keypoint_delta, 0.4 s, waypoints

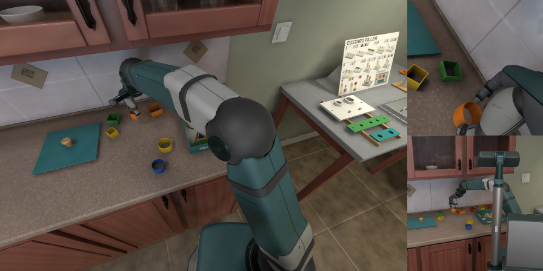R -277 437 494, 0 100 0, -68 0 73, 21, tips 15 21 124, 15 71 126, 6 43 71. Base. Head 6 50. Camera 1426, 0 76 65, 100 0 0

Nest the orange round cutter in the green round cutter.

R590500501494501501506501500t500502500i500497499m500500500 B500500500
